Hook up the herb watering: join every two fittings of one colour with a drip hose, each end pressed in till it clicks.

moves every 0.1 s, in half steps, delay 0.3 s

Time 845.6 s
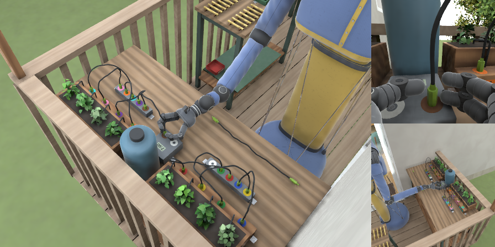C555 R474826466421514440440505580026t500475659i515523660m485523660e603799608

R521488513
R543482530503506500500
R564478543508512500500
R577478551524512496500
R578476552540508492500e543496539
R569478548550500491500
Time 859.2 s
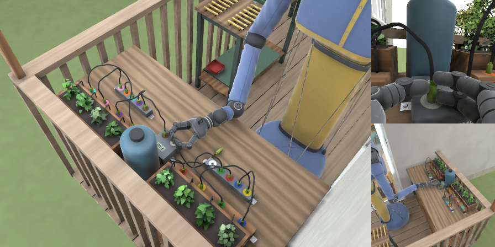C555 R486826456414503449449499586005t500483658i515508660m485514660e594798601

Rt500510493i500495494m500492494
Rt500497500i500509499m500504499
R503494500t500493502i500514500m500508500
Rt500492502i500514501m500508500
Rt500494501i500508501m500506500
Rt500498499i500502500m500502500
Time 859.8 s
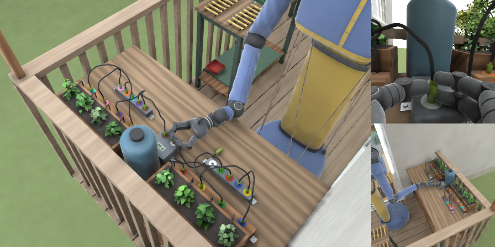C555 R486826456414502449449499586011t500482658i515513659m485517660e595798601

hold
R508494503
R515492507
R534488517e510498524
R555482530501498499500
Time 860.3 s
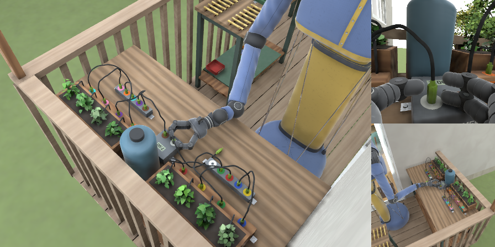C555 R486826456414502449449499586025t500475658i515523660m485523660e595798602

R576480544504494490500
R588474551507490479500e524482599
R594470554512486469500e510472613
R597470551515482461500e498464613
R596474532518482455500e489468589
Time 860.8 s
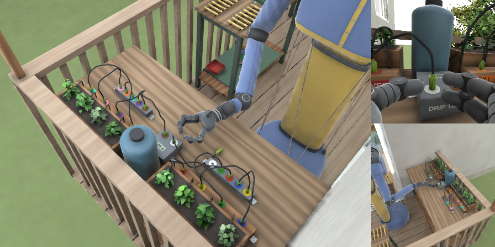C555 R499823464416508446446500584025t500475658i515523660m485523660e599797612

R595476508522484454500e484478549
R591480476525486457500e483498497
R587486446527488459500e484516446
R577496428532490461500e486528408
R562504426536492462500e496534381
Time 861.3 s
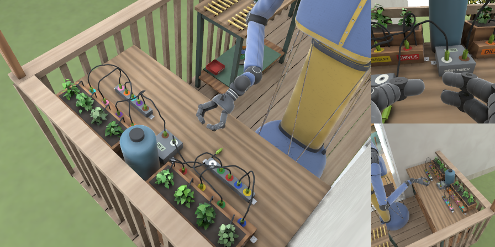C555 R527817471437550440436510576025t500475658i515523660m485523660e599791634

R542514437539494462500e523538363
R520522455542496465500e553538351
R506528469543498470500e567534348
R503534475539498471500e556524357
R499532479530500479500e524510396
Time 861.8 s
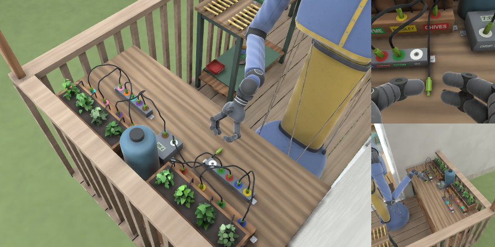C555 R541821456462583459434507575025t500475658i515523660m485523660e598798604

R497528483519500488500e507502438
R496518493
hold
hold
hold
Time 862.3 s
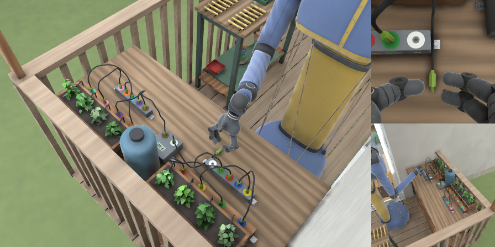C555 R541830451477595479434501575025t500475658i515523660m485523660e605801582

hold
R499508496507500493500
R494518494514498486500
R493522490519496482500
R492526489520496480500
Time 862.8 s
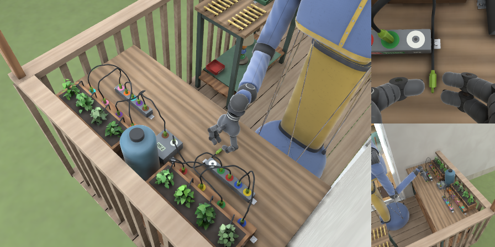C555 R541830452477595480434500575025t500475658i515523660m485523660e604801582

R492528491522496479500
R492526491520496480500
R497522494513498487500
R501516499
R503514503
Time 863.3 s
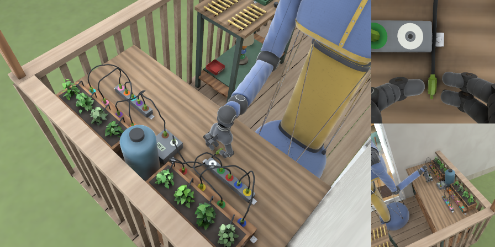C555 R538839449498600498431500572025t500475658i515523660m485523660e607800560

R501512501
R501510499
R501508499
hold
hold
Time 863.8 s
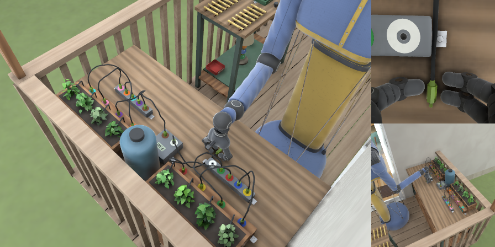C555 R538844449499600500431500572025t500476658i515523660m485523660e607800559

R504502501t500500501
R506502503
Rm500500501
Rt500500501
Ri500500501
hold
Rt500504501i500496501m500496501
Ri500495500m500495500
Rt500504500i500495500m500495500
Rt500503500i500495500m500495500
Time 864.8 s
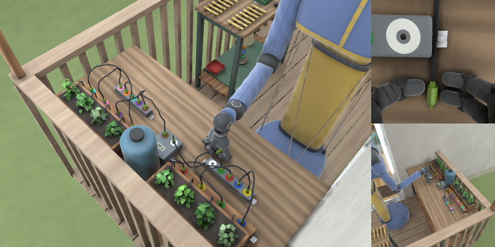C555 R539844449499600500431500572023t500477658i515522660m485522660e607800559

Ri500495500m500495500
Rt500498500i500495500m500500501
Ri500495500
Ri500495500
Ri500496501
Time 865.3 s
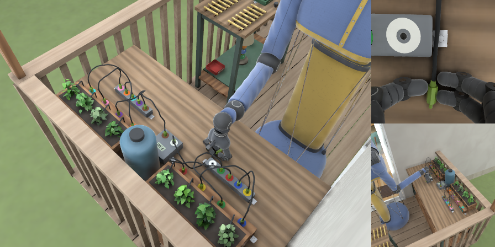C555 R539844449499600500431500572012t500481658i515514660m485516660e607800559

Rt500499501i500496501m500502501
Ri500495501
Ri500495500
Ri500495500
Ri500495499
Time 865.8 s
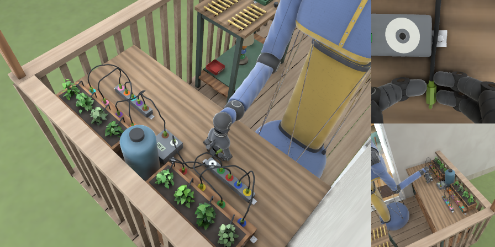C555 R538844449499600500431499572012t500478658i515509660m485516660e607800559

Rt500510496i500493496m500494497
Rt500519491i500487492m500487493
R506500500t500525485i500482487m500481489
R504492499i500481488m500482490
R501482499499500501500
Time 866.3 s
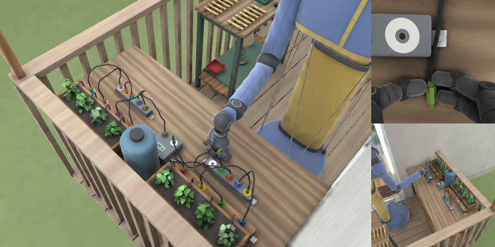C555 R538844449499600500431500572008t500481658i515507660m485515659e607800559

R497468500490498507500t500522486i500480488
R496462501480498514500
R497462506469498525500i500481488m500483491
R498462507461496532500i500480488
R500464508458494535500t500523485i500480487m500481490
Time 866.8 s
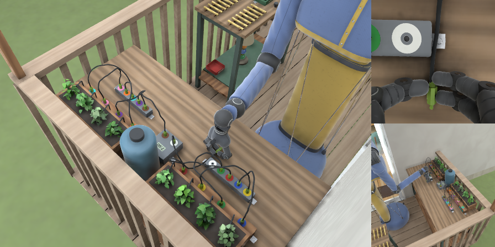C555 R538840449496600495431501572006t500483658i515507660m485514659e608800560

R498464507458494538500e547508608
R500458508458494540500i500479487e521500625
R504454507458492540500e504494630
R508454506458492540500e507488622
R514460503460492539500e520486606
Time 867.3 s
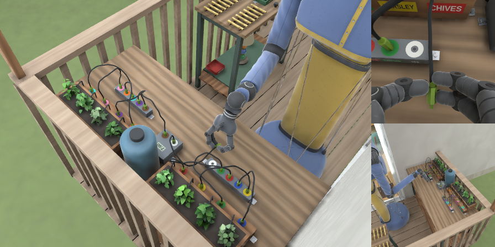C555 R536831450469587461427504568005t500483658i515507660m485514659e618803583

R517470500458492538500e526484592
R517480492456490538500
R509490483456488538500
R502498473456488535500
R491506462453486532500
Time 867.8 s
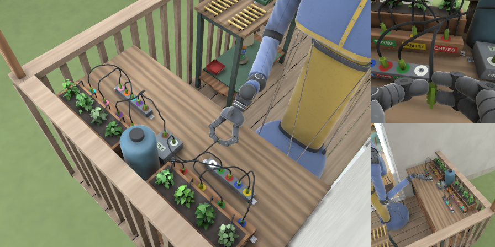C555 R537820450448552432421502562005t500483658i515507660m485514659e620800612

R484512452454482528500
R477514439467476518500e424500471
R473514432483476508500e409498460
R474510444494482503500e426498464
R485504464499488501500e454498475
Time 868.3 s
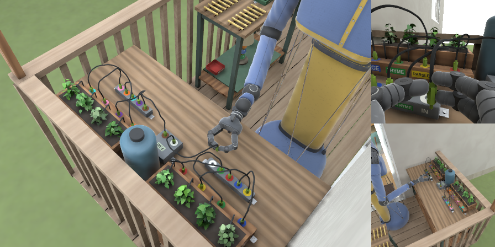C555 R534821438452505412412502548005t500483658i515507660m485514659e614799616

R496498484e478498488
R501496496t500522486i500480487m500482490e490498496
Rt500519489i500483490m500485493e496500499
Rt500517490i500484491m500486493
hold
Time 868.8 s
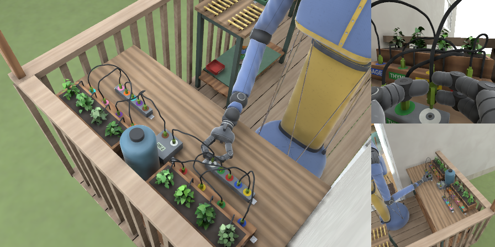C555 R530822429460502408408502540005t500483658i515507660m485514659e603799610

R501502501501498499500t500518490
R503508503
R504510504
R507510504501498499500
R504508499
